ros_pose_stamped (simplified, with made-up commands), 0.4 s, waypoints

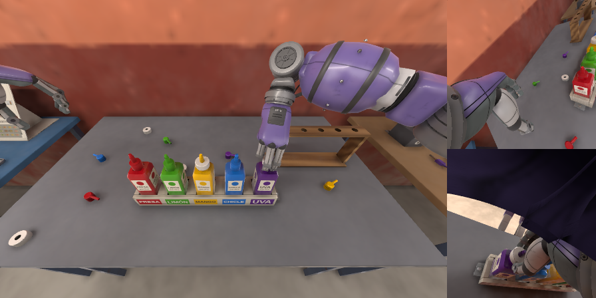R 436 -122 189, 0 1 -100, -95 30 1, 34, tips 15 22 125, 24 72 126, 6 71 126, -10 40 66. L 491 437 287, 0 0 -100, -87 50 0, 65, tips 15 -7 125, 21 -86 126, 4 -87 126, -12 -86 121. Base. Head 0 45. Camera 177 0 486, 71 0 -71, 0 -100 0
right_pose: {position: {x: 0.4363, y: -0.1224, z: 0.1890}, orientation: {x: -0.592, y: 0.806, z: 0.004, w: 0.001}}
right_gripper: {position: 0.0340}
right_thumb: {thumb_x: 0.0154, thumb_y: 0.0223, thumb_z: 0.1246}
right_index: {index_x: 0.0236, index_y: 0.0719, index_z: 0.1256}
right_middle: {middle_x: 0.0062, middle_y: 0.0706, middle_z: 0.1257}
right_ring: {ring_x: -0.0101, ring_y: 0.0403, ring_z: 0.0655}
left_pose: {position: {x: 0.4909, y: 0.4369, z: 0.2872}, orientation: {x: -0.499, y: 0.867, z: -0.001, w: 0.001}}
left_gripper: {position: 0.0648}
left_thumb: {thumb_x: 0.0153, thumb_y: -0.0067, thumb_z: 0.1246}
left_index: {index_x: 0.0214, index_y: -0.0863, index_z: 0.1257}
left_middle: {middle_x: 0.0038, middle_y: -0.0867, middle_z: 0.1257}
left_ring: {ring_x: -0.0124, ring_y: -0.0865, ring_z: 0.1211}
base: {forward: 0.0000, left: 0.0000, turn_left: 0.000}
head: {pan: 0.000, tilt: 0.786}

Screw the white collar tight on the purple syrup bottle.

right_pose: {position: {x: 0.4365, y: -0.1232, z: 0.1883}, orientation: {x: -0.338, y: 0.941, z: 0.000, w: 0.002}}
right_gripper: {position: 0.0151}
right_thumb: {thumb_x: 0.0174, thumb_y: 0.0435, thumb_z: 0.1189}
right_index: {index_x: 0.0229, index_y: 0.0612, index_z: 0.1226}
right_middle: {middle_x: 0.0062, middle_y: 0.0602, middle_z: 0.1217}
right_ring: {ring_x: -0.0101, ring_y: 0.0403, ring_z: 0.0630}
left_pose: {position: {x: 0.4908, y: 0.4366, z: 0.2869}, orientation: {x: -0.499, y: 0.867, z: -0.001, w: 0.001}}
left_gripper: {position: 0.0649}
left_index: {index_x: 0.0214, index_y: -0.0870, index_z: 0.1257}
left_middle: {middle_x: 0.0038, middle_y: -0.0872, middle_z: 0.1257}
left_ring: {ring_x: -0.0124, ring_y: -0.0867, ring_z: 0.1212}
base: {forward: 0.0001, left: 0.0000, turn_left: 0.000}
